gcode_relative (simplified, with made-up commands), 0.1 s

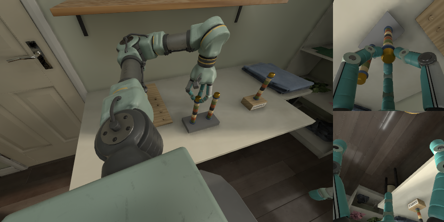R 451 -34 227, 0 0 -100, 0 100 0, 142, tips 0 -82 147, 71 41 147, -71 41 147. L 345 417 198, 0 0 -100, -93 35 0, 23, tips 0 19 147, 17 -9 147, -16 -11 147. Base. Head 67 46. Camera 56 77 551, 26 64 -72, 92 -38 0

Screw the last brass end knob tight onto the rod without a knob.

T2 G91 G1 X-0.4 Y-0.1 Z-0.4 A-0.1 B-0.1 C-11.9 S6.2
T2 M100 (thumb) 0.0 -4.3 -2.3
T2 M100 (index) -5.4 3.0 -3.4
T2 M100 (middle) 5.2 3.0 -2.8
